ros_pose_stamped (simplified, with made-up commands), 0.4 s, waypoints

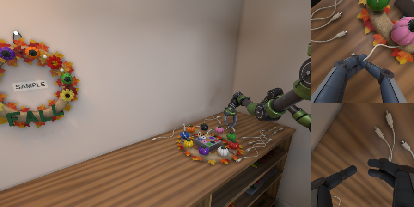R 493 -341 78, 3 -1 -100, -78 62 -3, 22, tips 0 -20 129, 12 20 130, -12 19 130. L 569 -11 52, -34 27 -90, 71 70 -6, 0, tips 0 1 143, 12 2 145, -12 0 146. Base. Camera -93 1071 630, 81 -49 -31, -53 -85 -3
right_pose: {position: {x: 0.4931, y: -0.3407, z: 0.0778}, orientation: {x: -0.436, y: 0.900, z: -0.013, w: 0.012}}
right_gripper: {position: 0.0223}
right_thumb: {thumb_x: 0.0000, thumb_y: -0.0200, thumb_z: 0.1294}
right_index: {index_x: 0.0115, index_y: 0.0195, index_z: 0.1305}
right_middle: {middle_x: -0.0115, middle_y: 0.0193, middle_z: 0.1304}
left_pose: {position: {x: 0.5691, y: -0.0108, z: 0.0522}, orientation: {x: -0.385, y: -0.895, z: -0.058, w: 0.217}}
left_gripper: {position: 0.0000}
left_thumb: {thumb_x: 0.0000, thumb_y: 0.0006, thumb_z: 0.1428}
left_index: {index_x: 0.0115, index_y: 0.0022, index_z: 0.1446}
left_middle: {middle_x: -0.0115, middle_y: 0.0001, middle_z: 0.1456}
base: {forward: 0.0000, left: 0.0000, turn_left: 0.000}

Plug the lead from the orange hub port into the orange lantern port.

right_gripper: {position: 0.0219}
right_thumb: {thumb_x: 0.0000, thumb_y: -0.0198, thumb_z: 0.1293}
right_index: {index_x: 0.0115, index_y: 0.0190, index_z: 0.1303}
right_middle: {middle_x: -0.0115, middle_y: 0.0203, middle_z: 0.1308}
left_pose: {position: {x: 0.5691, y: -0.0109, z: 0.0522}, orientation: {x: -0.386, y: -0.895, z: -0.058, w: 0.218}}
left_gripper: {position: 0.0309}
left_thumb: {thumb_x: 0.0000, thumb_y: 0.0259, thumb_z: 0.1457}
left_index: {index_x: 0.0115, index_y: -0.0259, index_z: 0.1467}
left_middle: {middle_x: -0.0115, middle_y: -0.0226, middle_z: 0.1467}
base: {forward: 0.0001, left: -0.0001, turn_left: 0.000}
